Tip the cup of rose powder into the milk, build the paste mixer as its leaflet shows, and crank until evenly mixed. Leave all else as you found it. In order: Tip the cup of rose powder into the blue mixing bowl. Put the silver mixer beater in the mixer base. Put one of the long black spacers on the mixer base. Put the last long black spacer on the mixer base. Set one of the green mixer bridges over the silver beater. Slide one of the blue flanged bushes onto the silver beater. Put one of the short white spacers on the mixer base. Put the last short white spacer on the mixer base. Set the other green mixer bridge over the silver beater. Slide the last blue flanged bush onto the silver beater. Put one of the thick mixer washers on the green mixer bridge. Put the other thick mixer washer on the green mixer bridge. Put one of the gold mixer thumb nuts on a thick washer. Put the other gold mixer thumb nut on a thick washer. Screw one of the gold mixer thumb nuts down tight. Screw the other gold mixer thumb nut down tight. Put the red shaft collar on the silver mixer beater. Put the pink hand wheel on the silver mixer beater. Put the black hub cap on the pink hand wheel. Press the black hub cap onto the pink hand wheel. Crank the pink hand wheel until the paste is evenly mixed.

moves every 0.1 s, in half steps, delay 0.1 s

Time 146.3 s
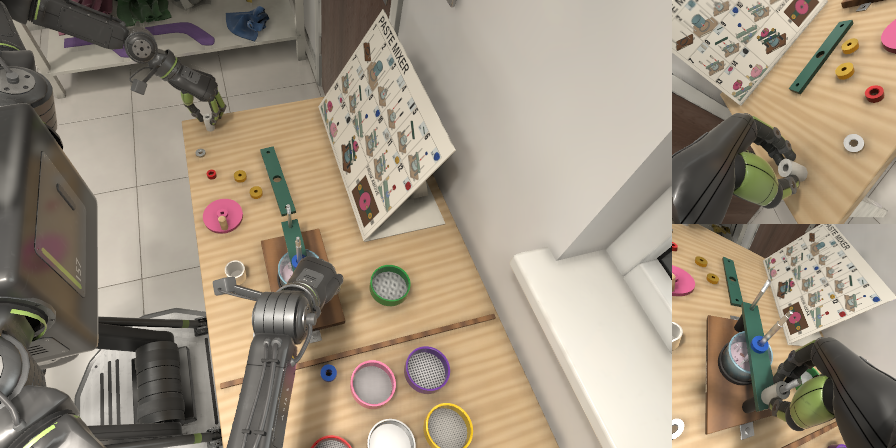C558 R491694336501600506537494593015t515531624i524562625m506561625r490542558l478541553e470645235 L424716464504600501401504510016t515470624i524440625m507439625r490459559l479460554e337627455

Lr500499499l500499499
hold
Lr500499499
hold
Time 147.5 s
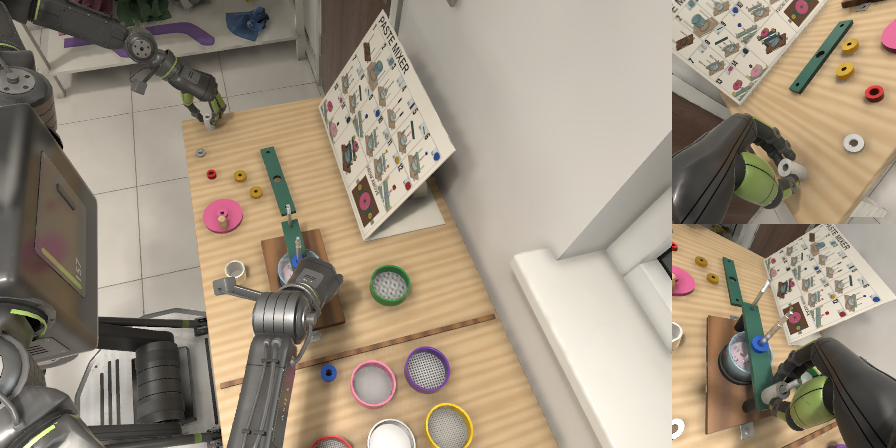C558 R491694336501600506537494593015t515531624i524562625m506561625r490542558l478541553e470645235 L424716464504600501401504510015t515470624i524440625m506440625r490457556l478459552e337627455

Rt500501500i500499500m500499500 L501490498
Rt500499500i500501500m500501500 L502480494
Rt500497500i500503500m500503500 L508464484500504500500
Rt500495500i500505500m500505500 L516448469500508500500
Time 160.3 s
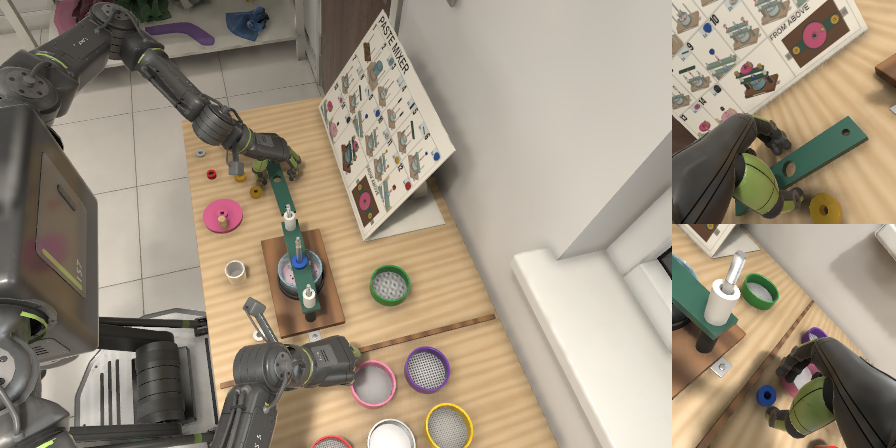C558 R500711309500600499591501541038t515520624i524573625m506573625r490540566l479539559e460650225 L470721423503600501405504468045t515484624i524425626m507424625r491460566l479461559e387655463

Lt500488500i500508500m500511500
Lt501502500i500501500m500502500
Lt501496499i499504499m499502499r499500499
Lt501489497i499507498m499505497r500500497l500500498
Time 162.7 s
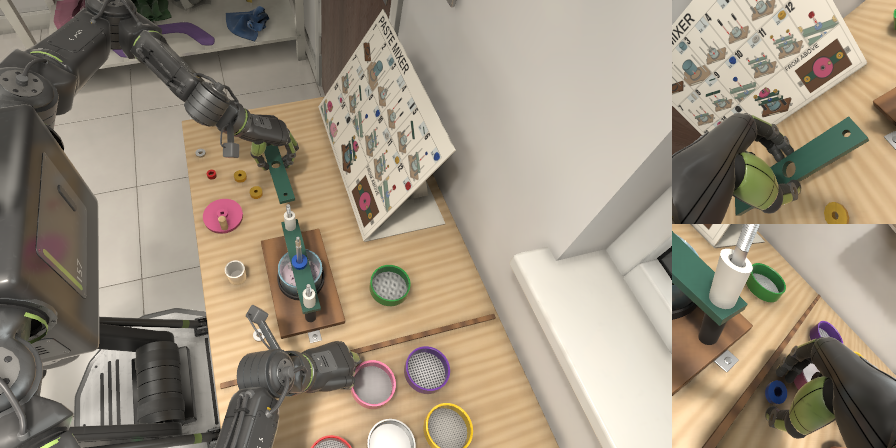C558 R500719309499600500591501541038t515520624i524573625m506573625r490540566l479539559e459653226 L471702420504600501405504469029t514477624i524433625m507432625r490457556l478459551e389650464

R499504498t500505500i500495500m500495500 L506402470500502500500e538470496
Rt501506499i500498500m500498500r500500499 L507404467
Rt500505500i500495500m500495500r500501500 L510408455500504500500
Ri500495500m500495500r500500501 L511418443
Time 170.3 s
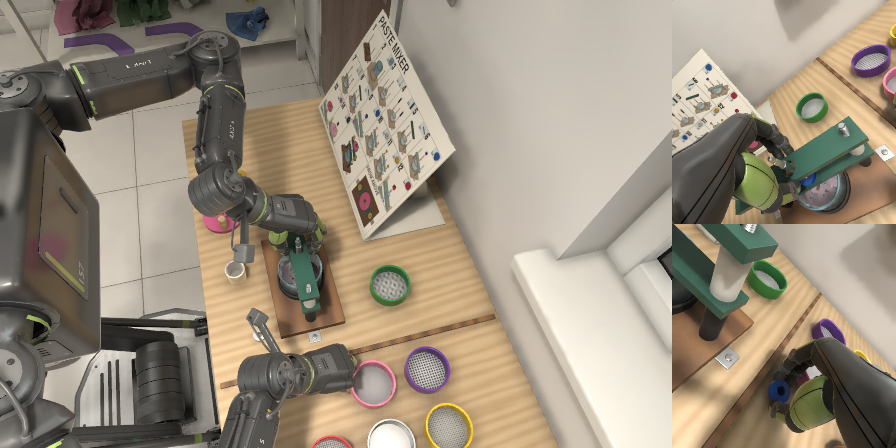C558 R500720308499600500591501541022t515529624i524565625m506566625r490543556l478542551e459654225 L486688357504600500404503474029t514476624i524432625m507432625r490457556l478459551e447643427

hold
hold
hold
hold
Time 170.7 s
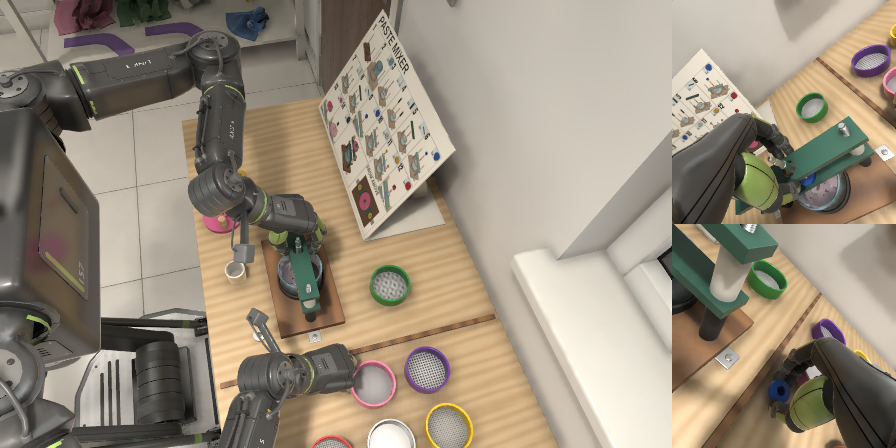C558 R500720308499600500591501541022t515529624i524565625m506566625r490543556l478542551e459654225 L486688357504600500404503474029t514476624i524432625m507432625r490457556l478459551e447643427

hold
hold
hold
hold
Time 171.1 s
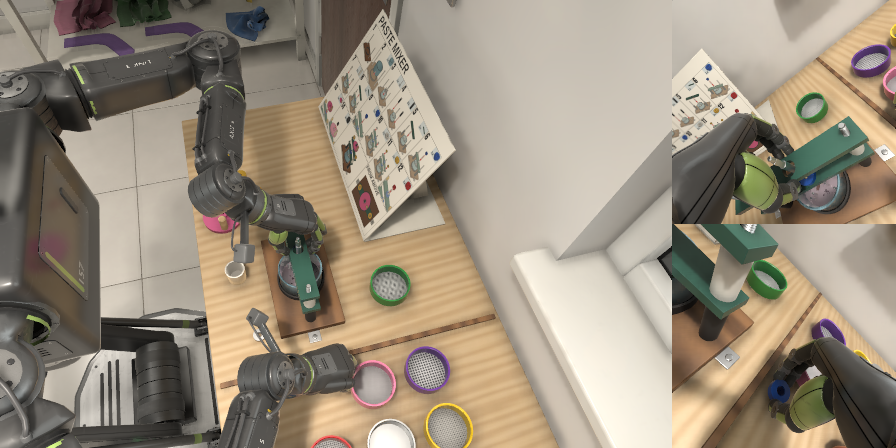C558 R500720308499600500591501541022t515529624i524565625m506566625r490543556l478542551e459654225 L486688357504600500404503474029t514476624i524432625m507432625r490457556l478459551e447643427

hold
hold
hold
hold
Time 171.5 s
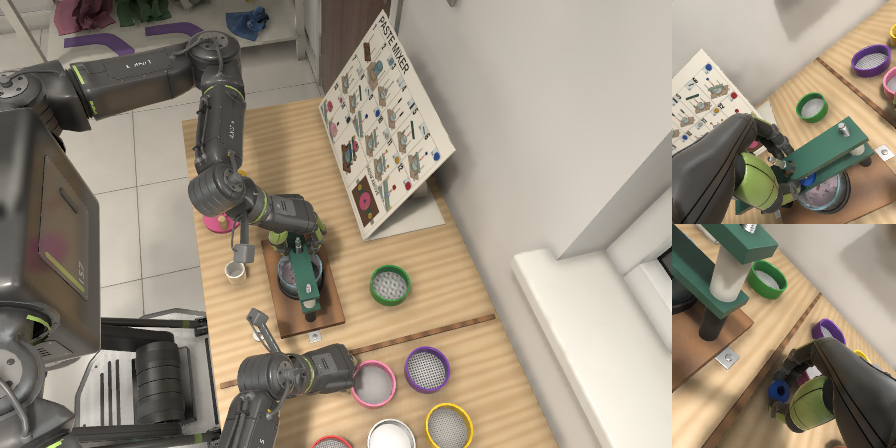C558 R500720308499600500591501541022t515529624i524565625m506566625r490543556l478542551e459654225 L486688357504600500404503474029t514476624i524432625m507432625r490457556l478459551e447643427

hold
hold
hold
hold
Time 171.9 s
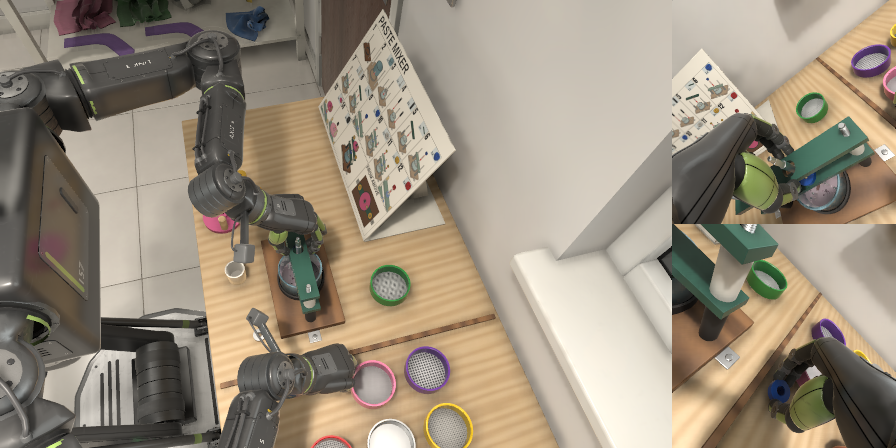C558 R500720308499600500591501541022t515529624i524565625m506566625r490543556l478542551e459654225 L486688357504600500404503474029t514476624i524432625m507432625r490457556l478459551e447643427

hold
hold
hold
hold
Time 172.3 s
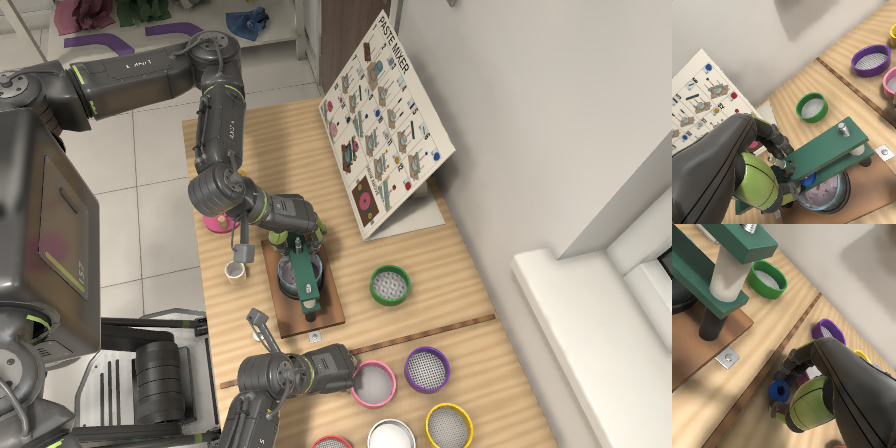C558 R500720308499600500591501541022t515529624i524565625m506566625r490543556l478542551e459654225 L486688357504600500404503474029t514476624i524432625m507432625r490457556l478459551e447643427

hold
hold
hold
hold
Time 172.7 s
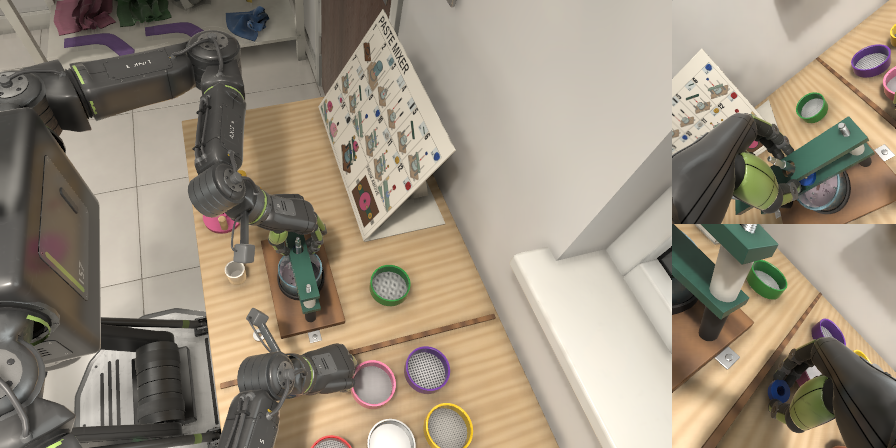C558 R500720308499600500591501541022t515529624i524565625m506566625r490543556l478542551e459654225 L486688357504600500404503474029t514476624i524432625m507432625r490457556l478459551e447643427

hold
hold
hold
L498498501
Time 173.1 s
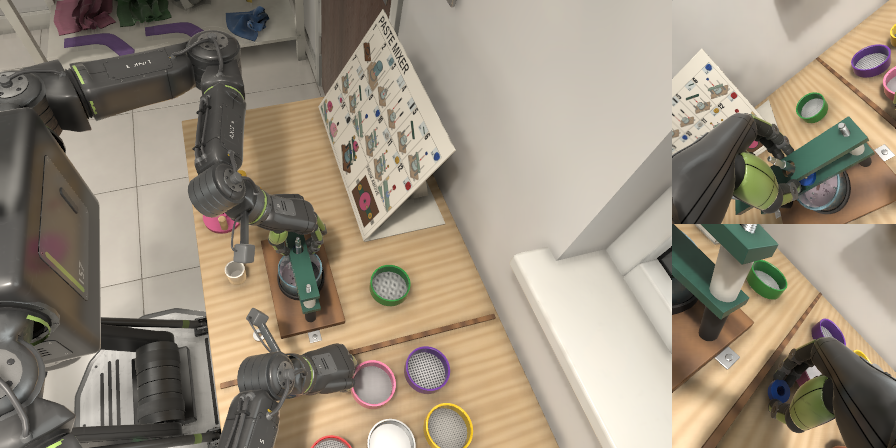C558 R500720308499600500591501541022t515529624i524565625m506566625r490543556l478542551e459654225 L486688357504600500404503474029t514476624i524432625m507432625r490457556l478459551e447643427

Rt500512497 L498500501t502486497i499507499m499507498
L498502501t502487497
Rt500511497i499495499 L498502501t501490498i500505499m499505499
Rm500493497 Lt500497499i500502499m500502499
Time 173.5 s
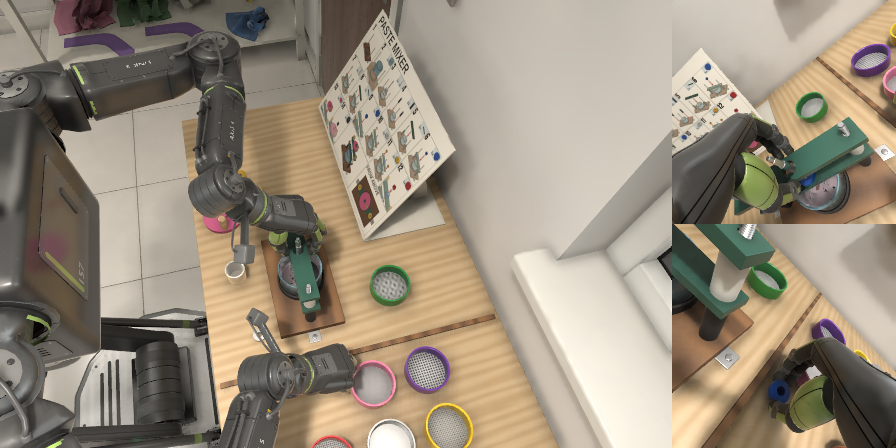C558 R500720308499600500591501541022t515529624i524565625m506566625r490543556l478542551e459654225 L486689357504600500404503474030t515476624i524432626m506432625r490457556l478459551e447644427

Ri499496499 Lt500501500i500499500m501499500
Lt500503500i500497500m501497500
Lt500504500i500495500m500495500
Lt500507500i500492500m500493500r500502504l500501502
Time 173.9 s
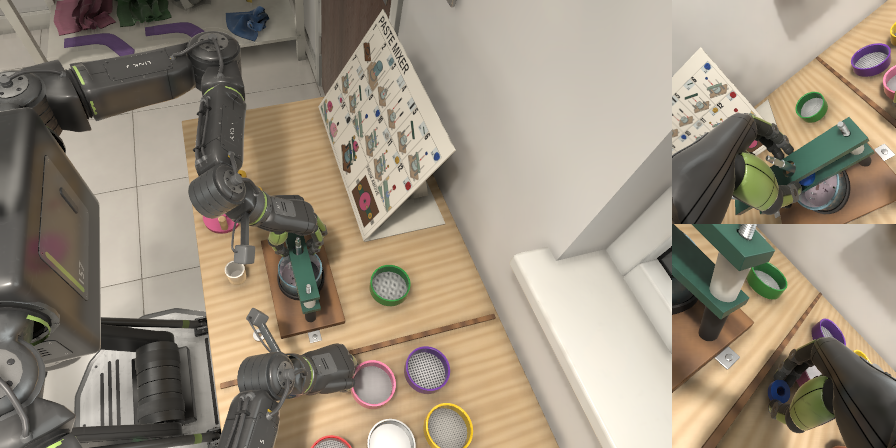C558 R500720308499600500591501541022t515529624i524565625m506566625r490543556l478542551e459654225 L486689357504600500404503474036t514479624i524429626m507428626r490457556l478459551e447644427

Lt501504500i499494500l500502505
Lm500497500r500502507l500501504
R499496502 Lr500501504
R499490502 Lr500500503l500500502
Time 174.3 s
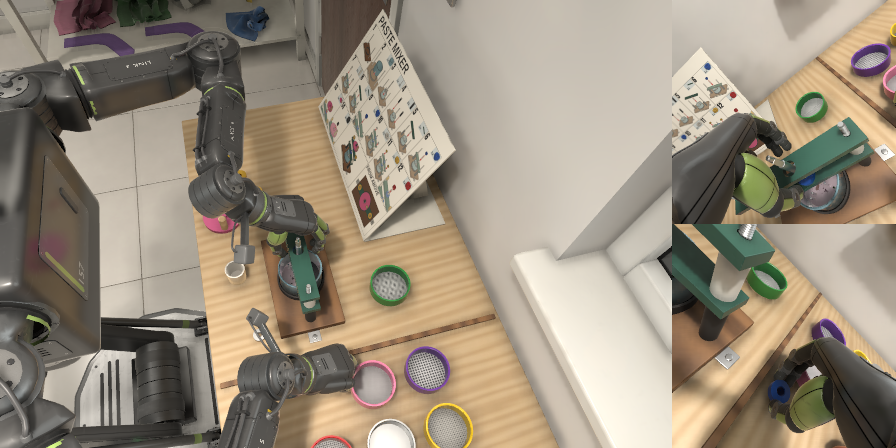C558 R500720308499600500591501541022t515529624i524565625m506566625r490543556l478542551e459654226 L486689357504600500404503474046t515483624i523423626m507423626r490459562l478460556e447644427

R497478503501498498500 Li500501500r500500502
R497458505501494498500 Lr500500502
R495436509500488500500 L498496501r500500502l501500502
R494416515500480500500 L498486501e501484502
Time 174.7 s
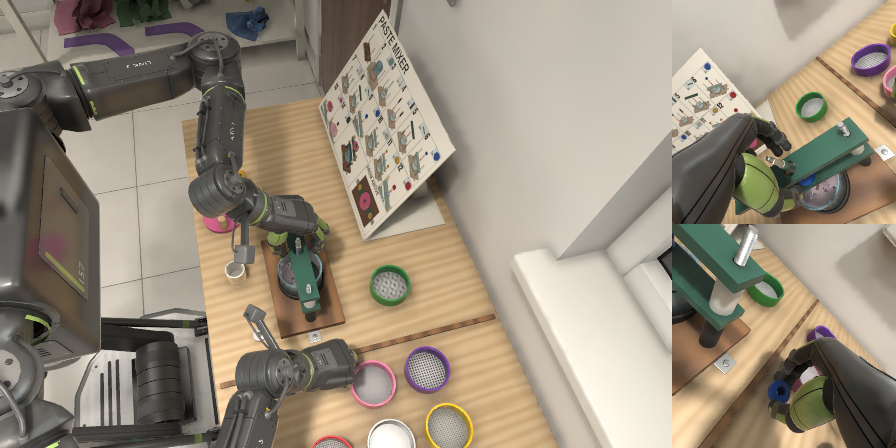C558 R500714309500600500590500544022t515529624i524565625m506566625r490543556l478542551e459652225 L486689357504600500404503474045t515484624i523424626m507423626r490459564l478460557e447644427

R493404519500476500500 L498472501r500501501
R490398520498474501500 L498448501l500501501
R489398526498472499500e513456506 L494432507
R489402534500472500500 L482436522500502500500
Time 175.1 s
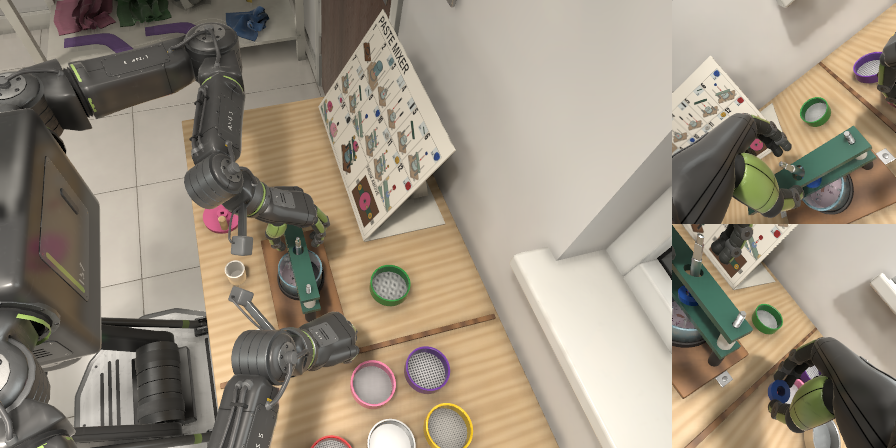C558 R498690314500600500578500562022t515529624i524565625m506566625r490543556l478542551e461642224 L486679358504600500404503474045t515484624i523424626m507423626r490460566l479461559e447637427

R486408544500472500500 L469448539500504500500
R480422559500472500500 L456470563500508500500
R476436574500472500500 L447488581500510500500
R473458586499472502500 L452498593500510500500
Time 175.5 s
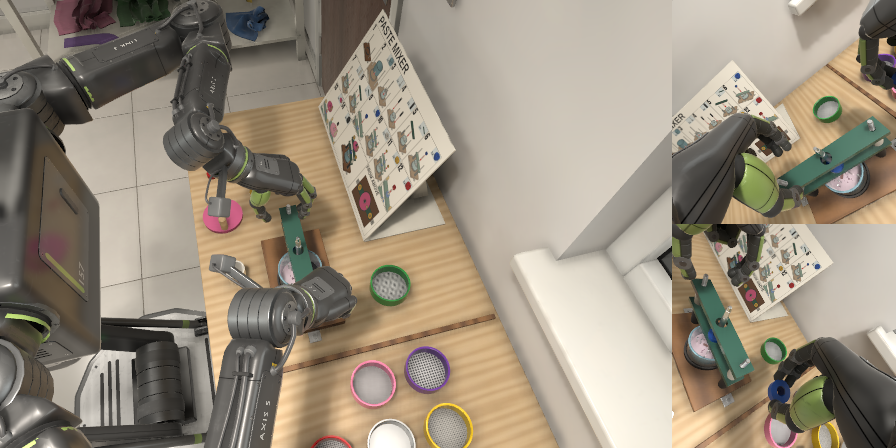C558 R495675324500600500565500576022t515529624i524565625m506566625r490543556l478542551e466637229 L479672368504600500403504478045t515484624i523424626m507423626r490460566l478461559e441634436

R469476593499472502500e550486575 L467498599500510500500e402504590
R468490597500472500500e547490581 L479500604499510502500e387502582
R471496594501474498500 L484500606500510500500e380502571
R475504580502478501500 L482504605500508500500
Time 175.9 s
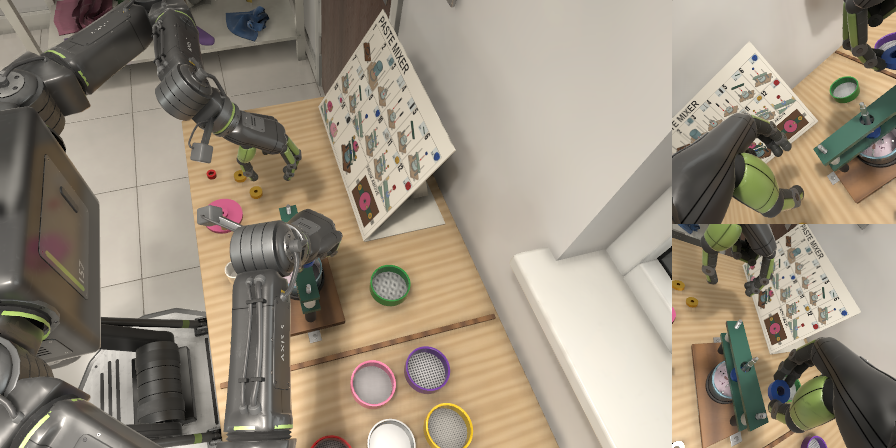C558 R489670345500600499547501588022t515529624i524565625m506566625r490543556l478542551e477634246 L472672390503600500401503485045t515484624i523424626m507423626r490460566l478461559e419635455

R480506559502482501500 L477508603500508500500
R487508534500490500500 L467514599502508501500
R493508513501496498500 L458518594502508501500
L450522588500506500500
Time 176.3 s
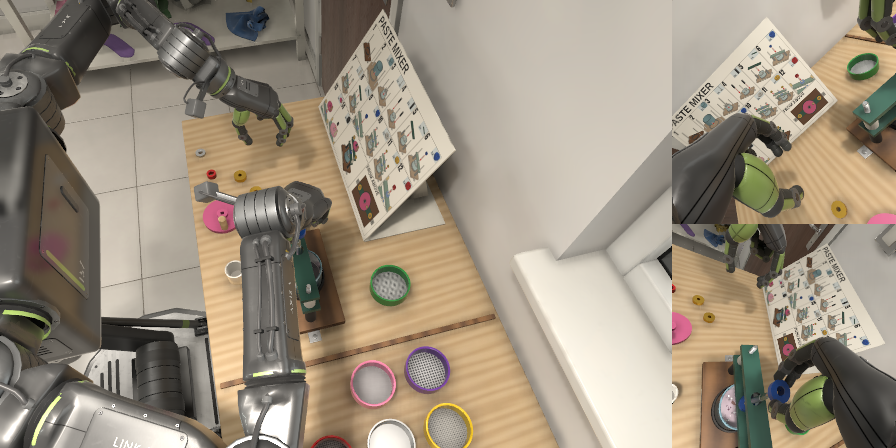C558 R486672357500600499537501593022t515529624i524565625m506566625r490543556l478542551e482635259 L465675416503600500400503493045t515484624i523424626m507423626r490460566l478461559e383637467

R499500496502500501500 L443528582501506498500
L435534574502506499500
L428538568502508501500
L424542559500508500500
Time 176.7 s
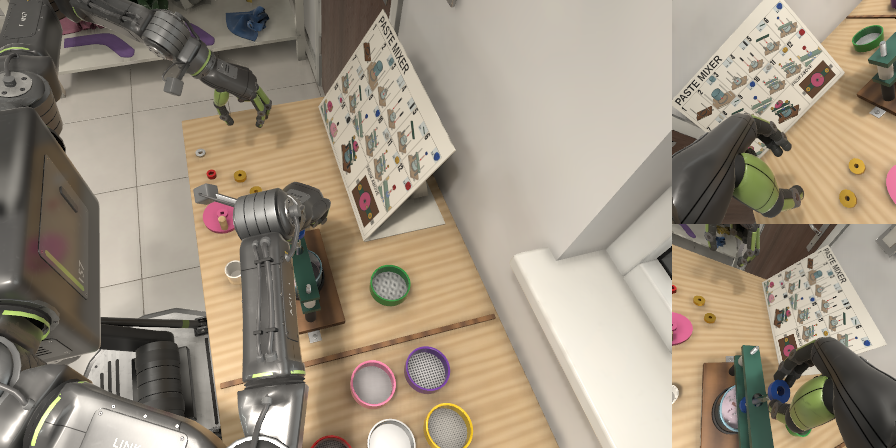C558 R486672357500600500537500593022t515529624i524565625m506566625r490543556l478542551e482635258 L451683433504600501400504498045t515484624i523424626m507423626r490460566l478461559e355634463

L421548547500508500500
L418554534502508501500e410478457
L417556525502508501500
L421556516500508500500
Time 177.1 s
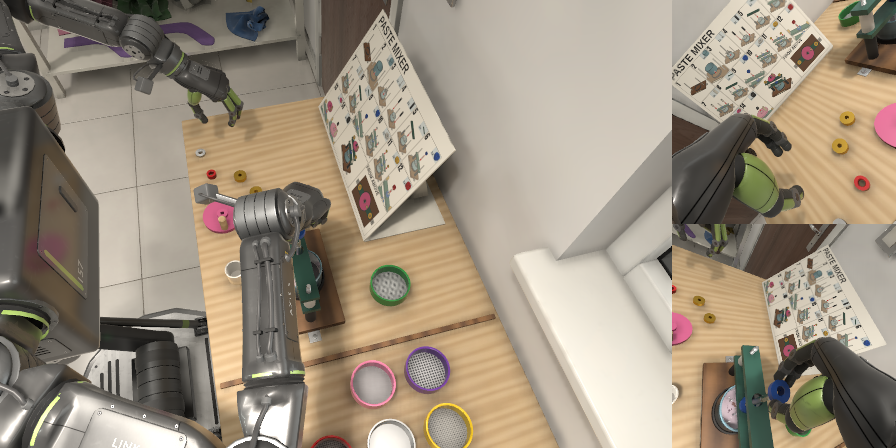C558 R486672357500600500537500593022t515529624i524565625m506566625r490543556l478542551e482635258 L436694442504600501400504504045t515484624i523424626m507423626r490460566l478461559e339629456

L429554510500508500500
L449540505500506500500
L468524502
L486510498499502502500
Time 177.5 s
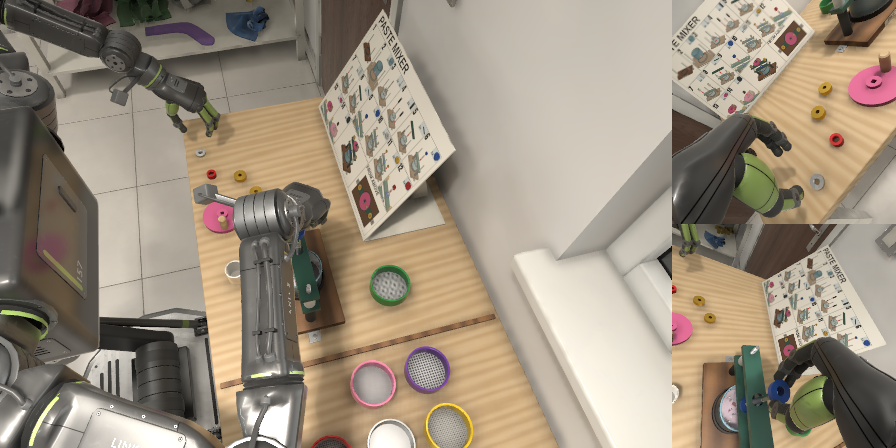C558 R485672357500600500537500593022t515529624i524565625m506566625r490543556l478542551e482635258 L421705444504600501400504509045t515484624i523424626m507423626r490460566l478461559e329623448

L497502497
hold
hold
hold
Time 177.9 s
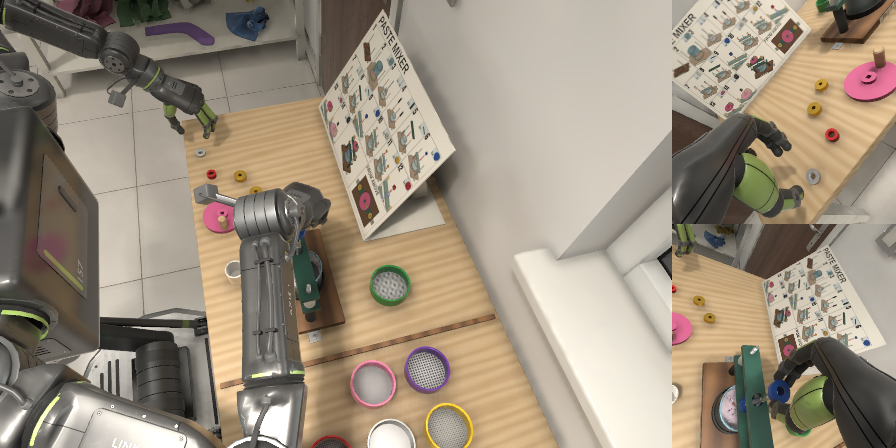C558 R486672357500600500537500593022t515529624i524565625m506566625r490543556l478542551e482635258 L421706444503600500400503509045t515484624i523424626m507423626r490460566l478461559e329623449

hold
R501498496 L502498494
hold
hold
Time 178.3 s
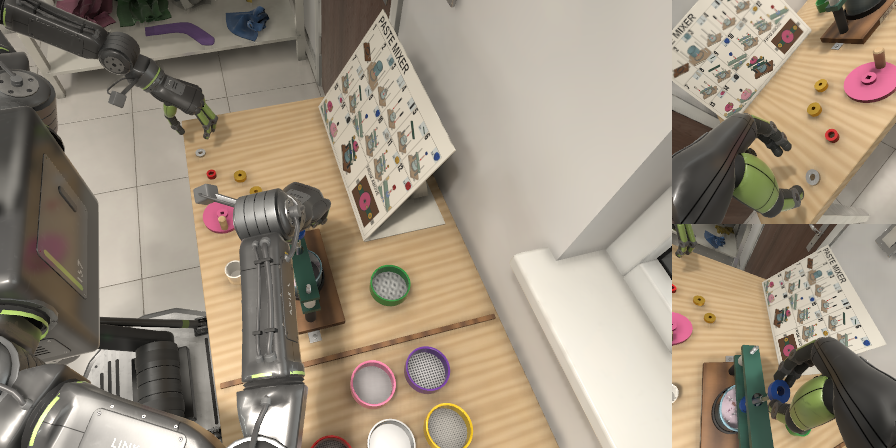C558 R486672356500600500537500593022t515529624i524565625m506566625r490543556l478542551e482635258 L421706444503600500400503509045t515484624i523424626m507423626r490460566l478461559e329623449

hold
hold
hold
hold
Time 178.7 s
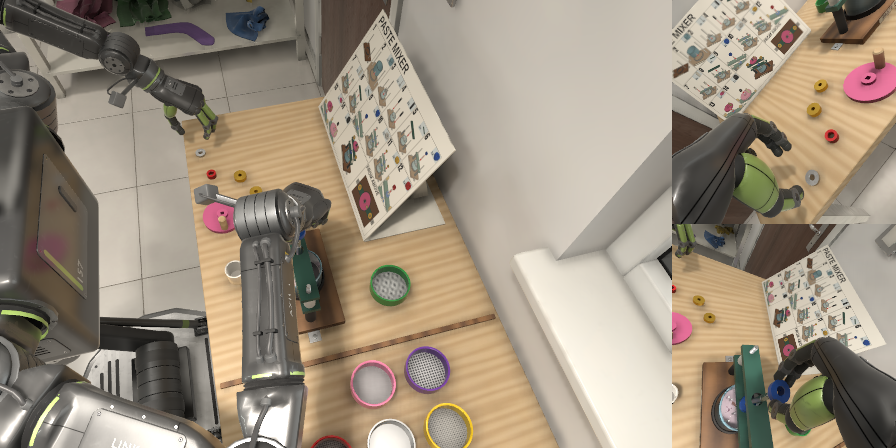C558 R486672356500600500537500593022t515529624i524565625m506566625r490543556l478542551e482635258 L421706444503600500400503509045t515484624i523424626m507423626r490460566l478461559e329623449

hold
hold
hold
hold
